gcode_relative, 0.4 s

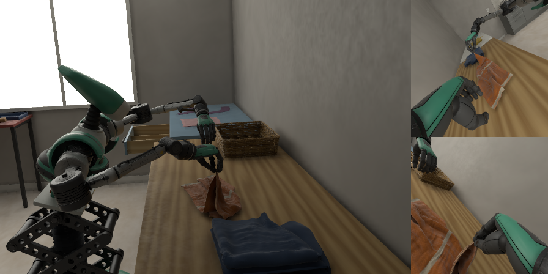R 593 -262 947, 39 25 -89, 75 47 46, 0, tips 14 43 124, 21 49 125, 3 54 127, -12 47 121, -27 49 109. L 590 174 933, 3 -22 -97, -9 97 -22, 39, tips 15 -20 124, 21 -74 125, 4 -74 125, -12 -75 122, -28 -77 109. Base. Camera 475 -1582 1393, 7 97 -24, 100 -8 -4

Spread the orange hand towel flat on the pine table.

T1 G91 G1 X-1.9 Y-20.0 Z-54.1 A-3.1 B5.2 C-6.0 S0.4
T2 G91 G1 X12.0 Y-14.4 Z-22.0 A6.2 B0.7 C-4.2 S39.5
